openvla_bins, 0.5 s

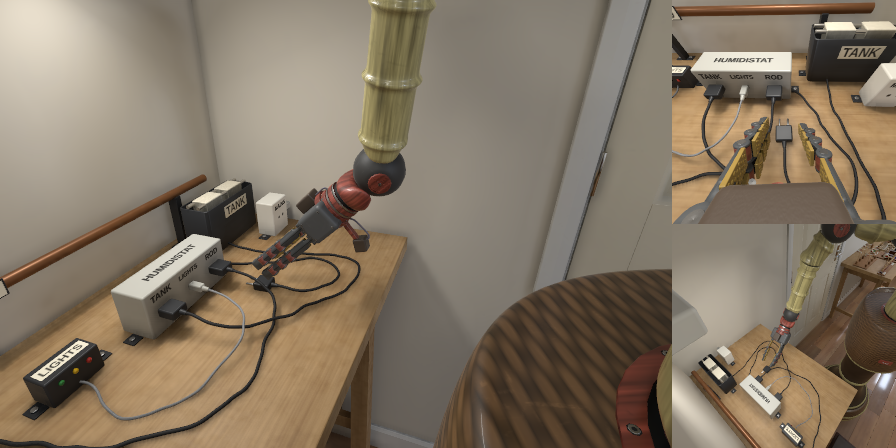R -120 64 751, -68 54 50, 28 -44 85, 47. Camera 470, -2 -89 -45

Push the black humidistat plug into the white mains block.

133 149 141 129 128 129 90
